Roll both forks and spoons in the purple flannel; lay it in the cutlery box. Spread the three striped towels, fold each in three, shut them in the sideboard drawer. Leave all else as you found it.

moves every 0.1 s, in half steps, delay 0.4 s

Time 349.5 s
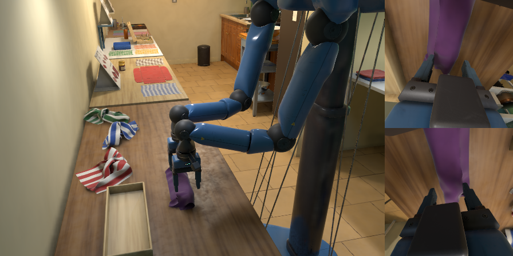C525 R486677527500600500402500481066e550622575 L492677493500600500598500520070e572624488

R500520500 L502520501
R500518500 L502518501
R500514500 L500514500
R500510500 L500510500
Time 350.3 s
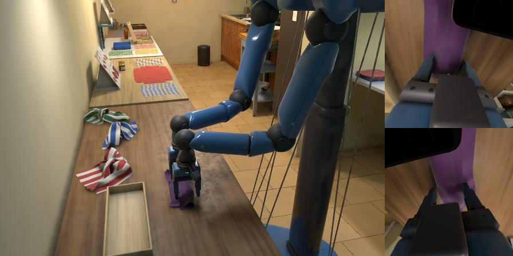C525 R486686526500600500402499481066e550622574 L492686494500600500598500520070e572624488

hold
R500500500500500500497 L500502500500500500497
hold
hold
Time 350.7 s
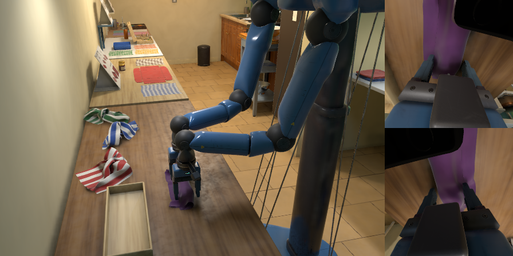C525 R486687526499600500402499481066e550622574 L492687494500600500598500520070e572624488

R500500500500500500497 L500500500501500498496
hold
R500500500500500500497 L500502500500500500497
hold
R501500498500500500497 L503500500500500500497
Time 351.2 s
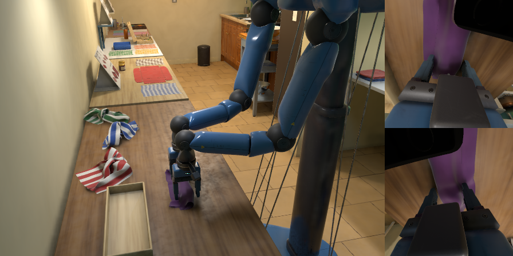C525 R486687526499600500402499481060e550622574 L492687494499600500598501520067e572624488

hold
R500500500500500500497 L500502500500500497497
hold
R500500500501500498497 L502502501500500500497
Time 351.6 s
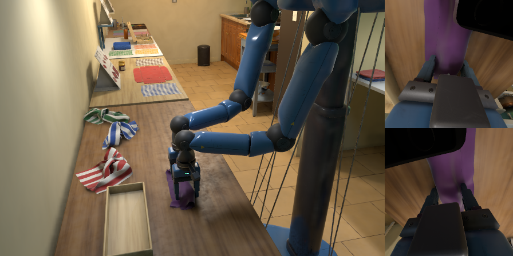C525 R486687526499600500402499481057e550622574 L492687494499600500598501520063e572624488

hold
R500500500500500500497
hold
R500500500500500500497
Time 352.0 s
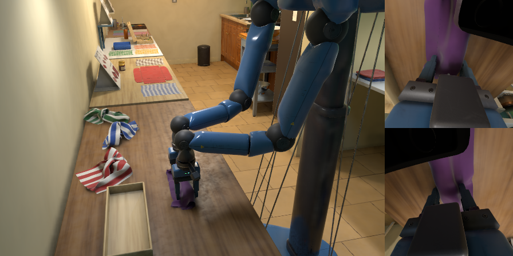C525 R486687526499600500402499481051e550622574 L492687494500600500598500520058e571623488

hold
R500500500500500500497
hold
hold
